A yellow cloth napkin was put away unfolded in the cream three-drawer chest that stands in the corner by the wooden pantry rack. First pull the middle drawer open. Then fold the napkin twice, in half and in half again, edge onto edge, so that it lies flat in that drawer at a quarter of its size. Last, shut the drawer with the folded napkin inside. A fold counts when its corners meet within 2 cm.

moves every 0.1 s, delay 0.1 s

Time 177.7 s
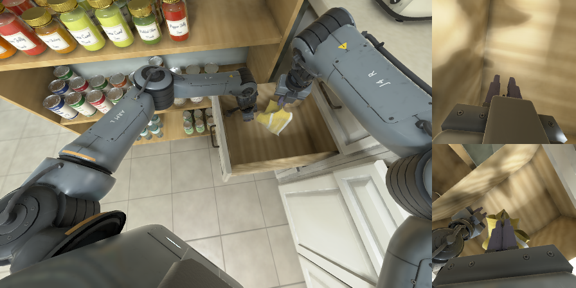C569 R563620339511597520596495471005e567544253 L541671353524596516511513402020e457582323 E531569

R500484500e500483500 L500484501e501483500
R500480500e499481500 L500480501e500481500
R500476500e499479500 L500476500e499480500
R500476500e499478500 L500475500e499478500
R500479500e499480500 L500479500e500479500
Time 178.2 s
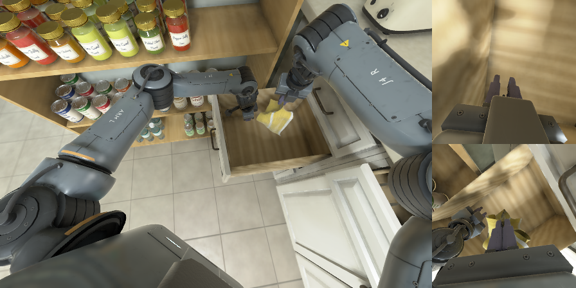C569 R563619339511597520596495471005e567543253 L541669353524596516511513402020e456582323 E531569

R500482500e500483501 L500483500e501482500
R500482500e500482501 L500482499e501482500
R500481500e500480500 L500480500e500480500
R500481500e500480500 L500481500e500480500
R500480500e500480500 L500480500e500480500
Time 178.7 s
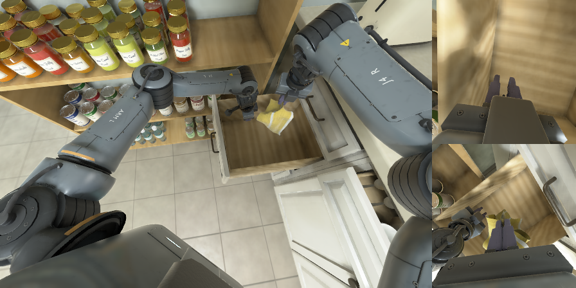C569 R563619339511597520596495471005e567543253 L541670353524596516511513402020e456582323 E531569

R500481500e500480500 L500481500e501481500
R500480500e500480500 L500480500e500480500
R500480500e500481500 L500480500e500480500
R500481500e500481500 L500481500e501481500
R500481500e500481500 L500481500e500481500
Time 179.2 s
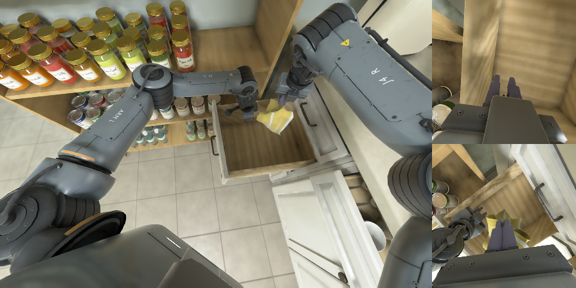C569 R563619339511597520596495471005e567543253 L541669353524596516511513402020e456582323 E531569

R500481500e500481500 L500481500e500481500
R500480500e500480500 L500480500e500481500
R500480500e500480500 L500480500e500480500
R500480500e500480500 L500480500e501480500
R500481500e500480500 L500481500e501480500
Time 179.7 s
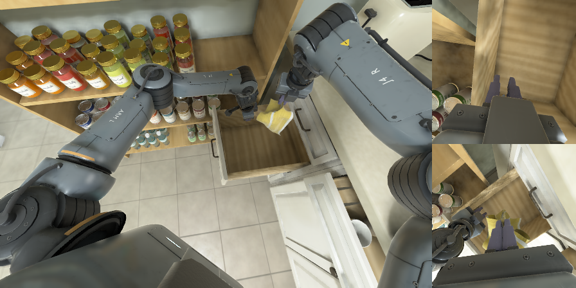C569 R563619339511597520596495471005e567544253 L541669353524596516511513402020e456582323 E531569

R500480500e500480500 L500480500e501480500
R500480500e500480500 L500480500e500480500
R500480500e500480500 L500480500e500480500
R500480500e500480500 L500480500e500480500
R500481500e500480500 L500481500e501481500
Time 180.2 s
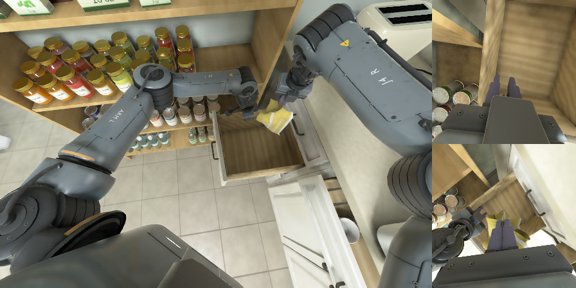C569 R563619339511597520596495471005e567545253 L541670353524596516511513402020e456583323 E531569

R500485500e501482500 L500485500e501482499
R500489500e501486501 L500489500e501486499
R500494500e500492500 L500494500e501492499
hold
hold
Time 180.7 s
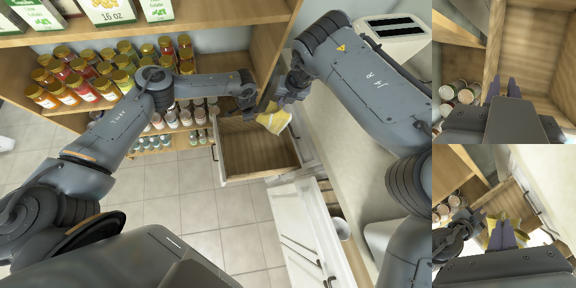C569 R563621339511597519596495471005e567545253 L541672353524596516511513402020e457583323 E531569

R500498500
hold
hold
hold
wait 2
L497495498500500498500
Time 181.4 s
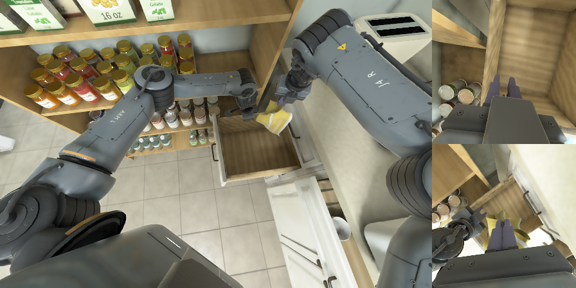C569 R563621339511597520596495471005e567544253 L541671353524596516511513402020e457583323 E531569

L492490497499500495500
L484482495497500490500
L479476493496500486500
L476472491496500484500
L477470490496500484500
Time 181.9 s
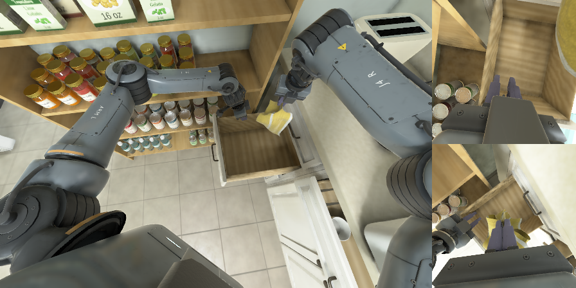C569 R563621339511597520596495471005e567544253 L532661349543590512514506401020e432582327 E531569

R500500499499497500500 L479470491497500485500
R499500499499493499500 L483473491498501486500
R499500499500488498500 L488477492499502488500
R499501499500485497500 L493479493500502490500
R499501499499484497500 L495480492501501491500e477496494
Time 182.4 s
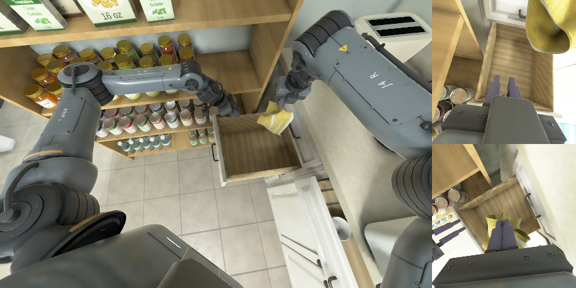C569 R562621339510597521599492487005e568543252 L524646345563577508513500401020e407582324 E531569

R498501499499483497500 L495481493501501491500
R498500499500483497500 L494481493501501491500
R498500499500483497500 L495481493501502491500
R498501498499483497500 L495481493501502491500
R498501499499483497500 L494481493500501491500
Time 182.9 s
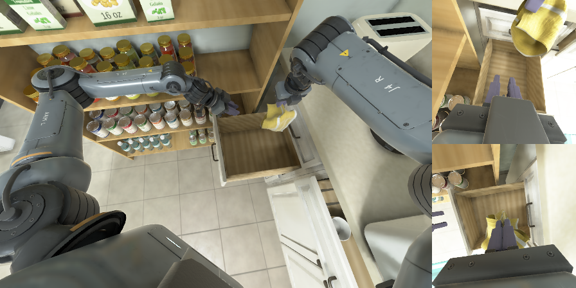C569 R561622338509597523596486524005e570541251 L520634340577564508510500401020e395581320 E531569

R499501499499483496500 L495482493500501492500
R498500498500483496500 L497484494501502493520
R498500499500483497500 L498487496501502494500
R499500499499483496500 L499489498500501495500
R498500499499483496500 L500490498500501495500
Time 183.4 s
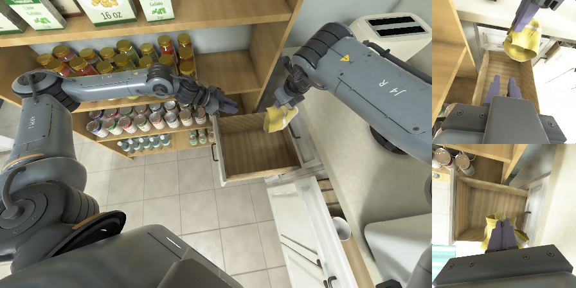C569 R560622338508597524584480551005e570538249 L519627338584555507508500400021e388580316 E531569

R498500499499483496500 L500491498500501495500
R499500499499483496500 L501492498500501495500
R498499499500483496500 L501492499501501495500
R498500498500484495500 L500491499501501495500
R499500499499484495500 L500491498500501496500
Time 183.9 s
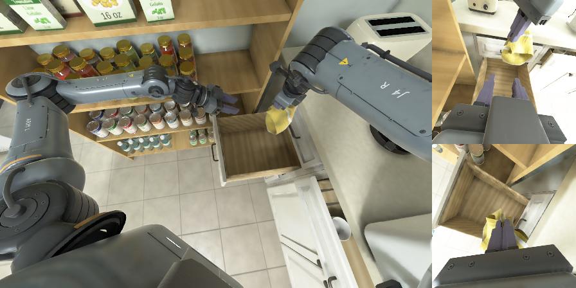C569 R559622337508596526561475575005e570535248 L519622337588546505506500400040e385580314 E531569

R498499499499483496500 L500492498500501496500
R499499499499483496500 L501491499500501495500
R499500499499484496500 L500492498500501496500
R498500499499486496500 L500493498500501496500
R498500499500489497500 L500494499500501497500
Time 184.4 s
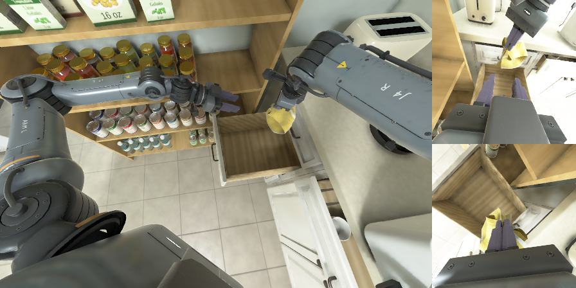C569 R558622336508596526533473590005e569532247 L519618336592539504504500400040e383581313 E531569

R499500500500493498500 L500496500500500498500
L500498500
R500500500500499500500
hold
hold
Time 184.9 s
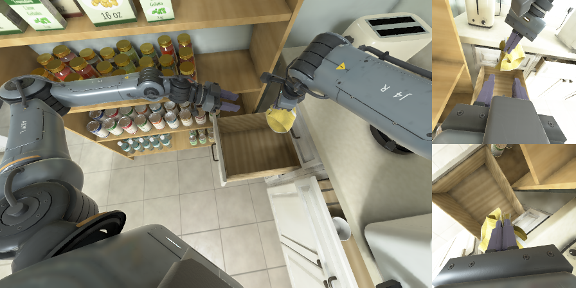C569 R558622336508596527526472592005e569532247 L519617336593538504504500400040e382581313 E531569

hold
hold
hold
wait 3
R500499500 L500502499506502500500
R500498500 L500504498513504500500
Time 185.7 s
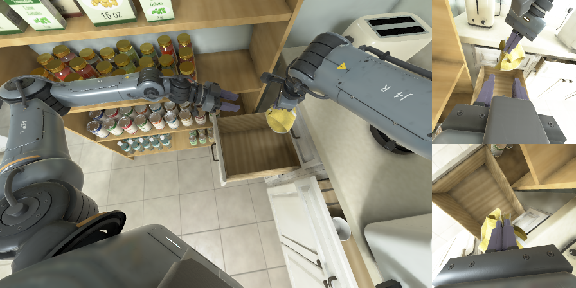C569 R558621336508596527527472592005e569532247 L519617336593537504502506400040e382581313 E531569

R499496500501500500500 L499506497521507500500e498498499
R499494500502500500500 L498509496529509501500
R499494500502500500500 L499510496534510501500
R499494500502500501500 L499511495536511501500
R499493500 L498511494537512501500
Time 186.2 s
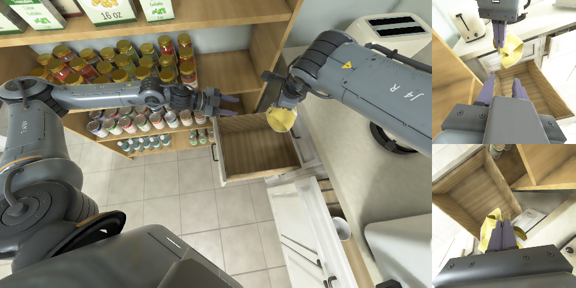C569 R558618336507595530527469591005e570530245 L518622333593535508484561422040e381581312 E531569

R499493499501500500500 L498511494537512500500
R499494499502499500500 L499511495537511500500
R499494500 L499511495537511501500
R499493500502500500500 L499510495537511501500
R499493500 L499510496537511501500e500502500
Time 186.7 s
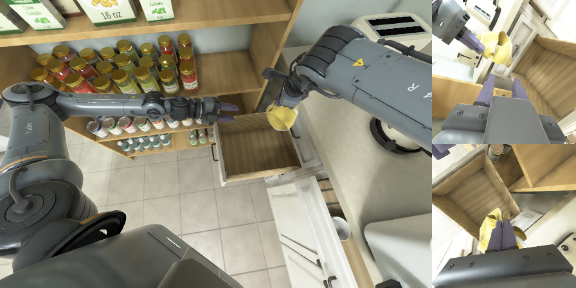C569 R557615336507594533526466590005e572528243 L518628330595529510473595485040e380584311 E531569

R500494500501500500500 L500510498537510502500e503500502
R500493501501500500500 L501510500538510502500
R500493500502500501500 L502511501538510502500
R500494499 L502511502537510503500
R500494500501499500500 L502511503537509503500
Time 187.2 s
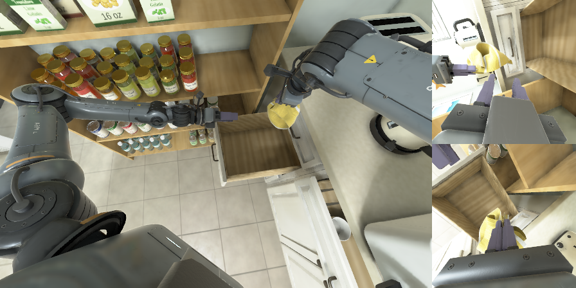C569 R557611336506593535526464590005e573526241 L518634331596525511473578556040e382586312 E531569

R500493501 L501510503538509503500
R500494500501500500500 L502511502538509503500
R500494500502500500500 L502511502537510503500
R500494500 L502510502536509503500
R500494500501500500500 L501509502533508502500e507501504
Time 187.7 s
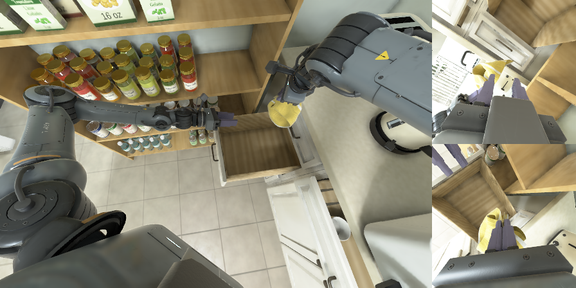C569 R557608336506593538526462589005e574525240 L519640332597522511483527595040e385589313 E531569

R500496500 L501507501525506502500
R500497500 L501504502516504501500
L500502501507502500500
L500501500502501500500
hold
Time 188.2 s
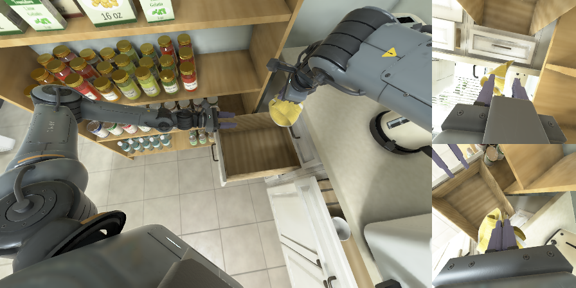C569 R557607336506592538526462589005e574524239 L520642332597521510490500599040e387589314 E531569

hold
hold
R500500500501502501500 L500499499500499500520
R500500500501505502500 L499499498
R500500500500510504500 L497499497500499500500
R500500500500515506500 L496498496500498500500
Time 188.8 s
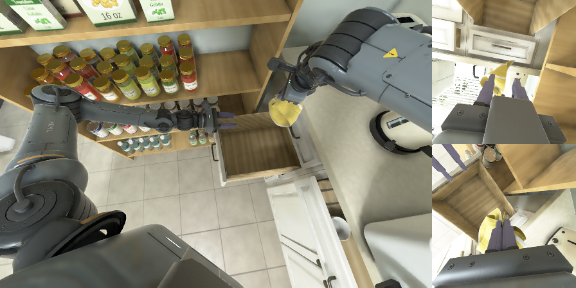C569 R557607336506592538535462586005e574525239 L519642331597521511489500599045e386589313 E531569

R499500500500519508500 L495497495500497499500
R499500500500523509500 L494497494500497499500
R499500500500525510500 L493497492500497499500
R499500500500526510500 L493497492500496499500
R500500500500527510500 L494497492500496499500
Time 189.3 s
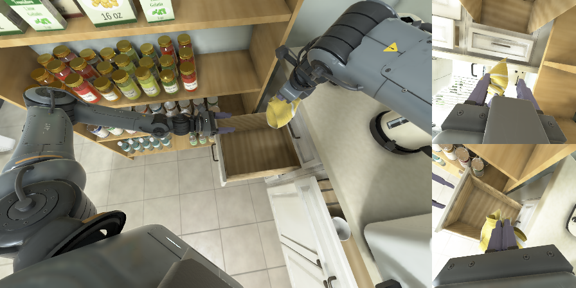C569 R556607336506593536574472561005e576529241 L516640328597519517482500598060e383589311 E531569

R499500500500527510500 L494497493500497499500
R499500500501527510500 L494497494500497499500
R499500500501527510500e501505502 L495497494500497499500
R500500499500527510500 L495498494
R500499500500527510500 L496498495500499500500
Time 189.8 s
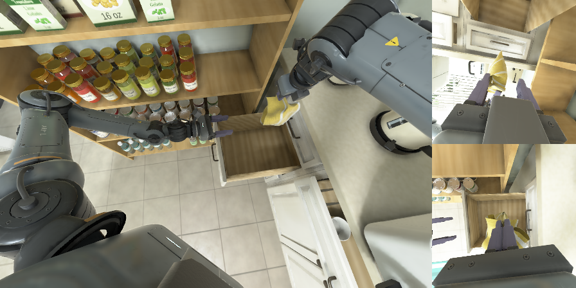C569 R556607336505594533598489515005e576532243 L513638324596518523477500597060e380589309 E531569

R501500501501528510500 L498499498500499500500
R501501500501529510500 L500500499
R501500500500529510500
R501500500500529510500
R500500500500529510500
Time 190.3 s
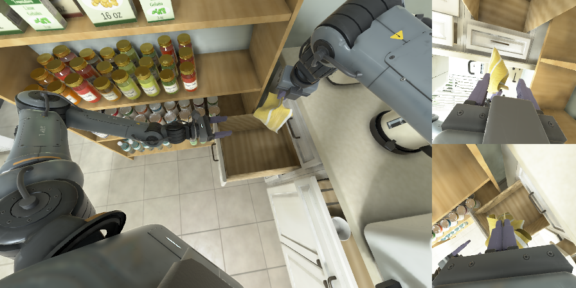C569 R556607336505595532592508461005e577537245 L512638324596518523476500597060e379589309 E531569

R501500500500529510500e498498500
R501500500501529510500
R501499500501529510500e499498500
R501501500500529509500e497498500
R501500501500528509500
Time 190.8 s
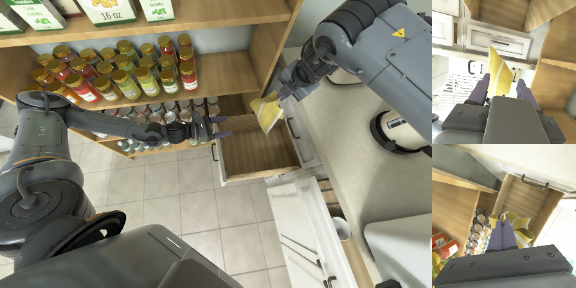C569 R557607336504595530549524416005e576536245 L512638323596518523476500597060e379589309 E531569

R501500500501528509500e499499500
R501500500501528509500
R501500500500527509500e500501500
R501500500500527509500e498498501
R501500500500527508500
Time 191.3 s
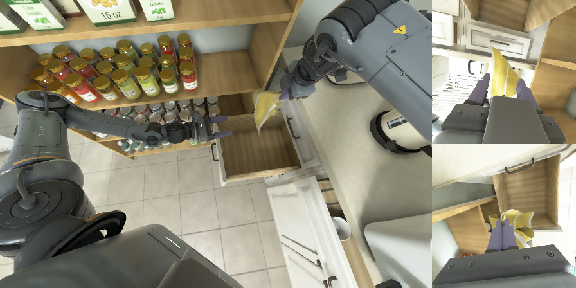C569 R558607336503596529501529404005e576536245 L512638324596518523476500597060e379589309 E531569

R501500500500527508500e499500500
R501500501501527509500e499497499
R501499501501525508500
R502499500500521506500
R501500500500517505500e500500500
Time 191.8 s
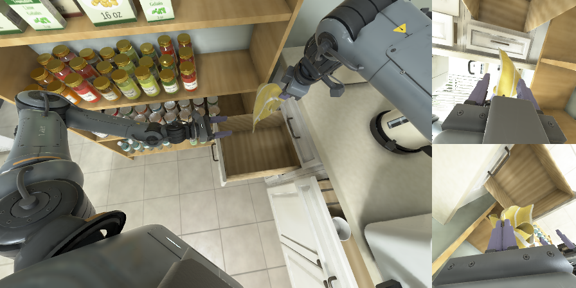C569 R558607336503596528449526418005e576537246 L512638324596518523476500597060e379589309 E531569

R500500500500512504500
R500500500500507503500e500497499
hold
hold
hold
